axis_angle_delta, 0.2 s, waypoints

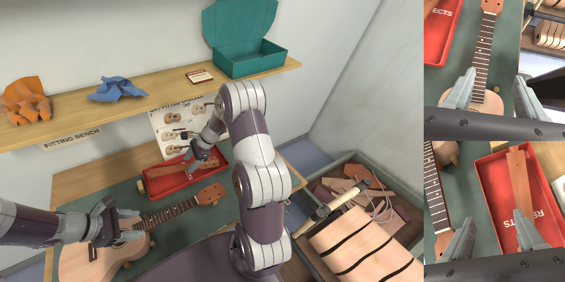R 452 -154 177, 8 55 -83, 99 -15 0, 58. L 293 89 204, 1 -64 -77, -100 -2 1, 58. Base. Camera 13 -37 803, 60 -31 -74, -46 -89 0

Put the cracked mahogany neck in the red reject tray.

done
